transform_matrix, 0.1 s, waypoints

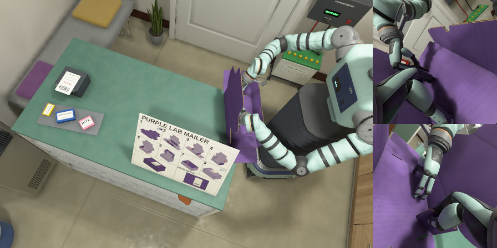R 529 -67 920, 18 0 -98, 70 71 12, 0, tips 12 32 103, 18 41 105, 2 42 104. L 514 41 893, 18 -2 -98, -2 100 -2, 81, tips 12 9 102, 17 -85 105, 3 -90 105. Base. Camera 872 575 2101, -8 -38 -92, -100 1 8
right matrix: -0.696 0.695 0.180 0.529 0.706 0.708 -0.005 -0.067 -0.131 0.124 -0.984 0.920; gripper: 0.000; thumb: 0.012 0.032 0.103; index: 0.018 0.041 0.105; middle: 0.002 0.042 0.104
left matrix: -0.983 -0.019 0.182 0.514 -0.023 1.000 -0.018 0.041 -0.182 -0.022 -0.983 0.893; gripper: 0.081; thumb: 0.012 0.009 0.102; index: 0.017 -0.085 0.105; middle: 0.003 -0.090 0.105
base: 0.000 0.000 0.000

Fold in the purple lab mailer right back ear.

right matrix: -0.698 0.696 0.168 0.531 0.706 0.708 -0.005 -0.067 -0.123 0.115 -0.986 0.909; thumb: 0.018 0.063 0.086; index: 0.015 0.019 0.091; middle: 0.004 0.032 0.099
left matrix: -0.983 -0.013 0.181 0.515 -0.017 1.000 -0.017 0.040 -0.180 -0.020 -0.983 0.881; gripper: 0.069; thumb: 0.017 0.004 0.103; index: 0.021 -0.073 0.107; middle: 0.003 -0.089 0.106
